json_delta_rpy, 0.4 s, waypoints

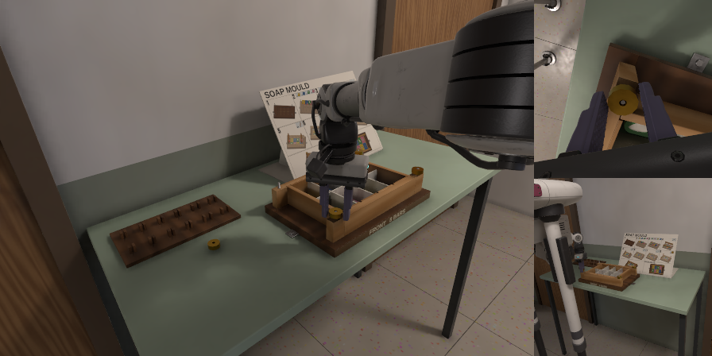R 541 175 86, 0 0 -100, 86 50 0, 33. Base. Camera 168 612 445, 73 -53 -44, -61 -79 -7

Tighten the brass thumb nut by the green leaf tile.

{"arm": {"position": {"x": 0.1, "y": 0.0, "z": 0.1}, "rotation": {"roll": 0.0, "pitch": 0.0, "yaw": 4.4}, "grip": 0.12}, "base": {"forward": 0.1, "left": 0.0, "turn_left": 0.0}}
